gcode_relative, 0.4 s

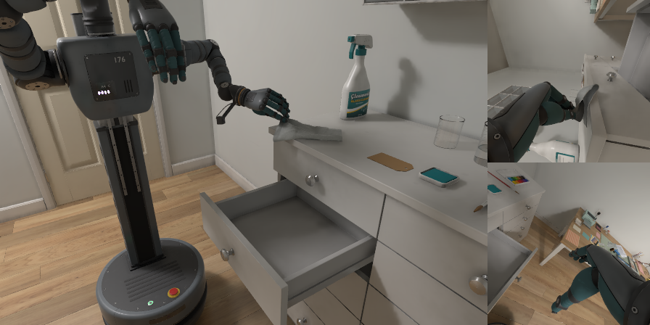R 444 65 1097, 0 0 -100, 100 0 0, 96, tips 15 -12 123, 21 106 124, 4 106 125, -13 107 122, -28 104 102. L 303 449 890, 50 71 -50, -85 28 -45, 0, tips 16 -42 126, 21 -54 127, 4 -49 127, -12 -47 122, -28 -49 110. Camera 1058 -113 1196, -79 43 -44, 50 87 -3

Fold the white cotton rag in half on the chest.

T2 G91 G1 X-4.3 Y2.1 Z-14.4 A-3.9 B2.1 C-0.1 S0.2
